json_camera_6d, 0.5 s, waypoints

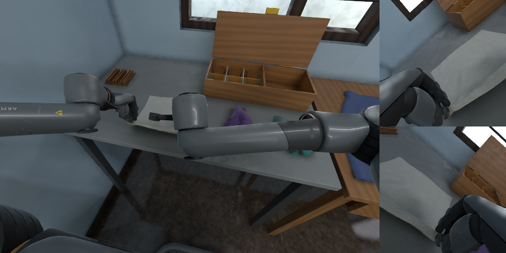R 8 12 568, 0 64 77, 23 -75 62, 0, tips 18 41 121, 25 58 125, 6 54 123, -14 43 56. L -211 -27 604, -1 66 75, -24 72 -65, 0, tips 17 -43 121, 24 -57 125, 6 -54 123, -14 -43 56. Base. Head 12 49. Camera 507, 0 -66 -75
{"right": {"position": [0.008, 0.012, 0.568], "rotation": [-0.973, -0.177, 0.148, 0.231, -0.747, 0.624], "gripper": 0.000, "thumb": [0.018, 0.041, 0.121], "index": [0.025, 0.058, 0.125], "middle": [0.006, 0.054, 0.123], "ring": [-0.014, 0.043, 0.056]}, "left": {"position": [-0.211, -0.027, 0.604], "rotation": [0.971, 0.183, -0.155, -0.240, 0.725, -0.646], "gripper": 0.000, "thumb": [0.017, -0.043, 0.121], "index": [0.024, -0.057, 0.125], "middle": [0.006, -0.054, 0.123], "ring": [-0.014, -0.043, 0.056]}, "base": [0.000, 0.000, 0.000], "head": [0.202, 0.851]}

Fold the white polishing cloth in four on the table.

{"right": {"position": [0.019, -0.047, 0.568], "rotation": [-0.973, -0.177, 0.150, 0.232, -0.729, 0.644], "gripper": 0.000, "thumb": [0.020, 0.062, 0.112], "index": [0.023, 0.043, 0.119], "middle": [0.006, 0.045, 0.118], "ring": [-0.013, 0.043, 0.056]}, "left": {"position": [-0.201, -0.087, 0.603], "rotation": [0.971, 0.184, -0.154, -0.240, 0.725, -0.646], "gripper": 0.000, "thumb": [0.020, -0.063, 0.112], "index": [0.023, -0.044, 0.119], "middle": [0.006, -0.044, 0.118], "ring": [-0.013, -0.043, 0.056]}, "base": [0.000, 0.000, 0.000], "head": [0.203, 0.848]}
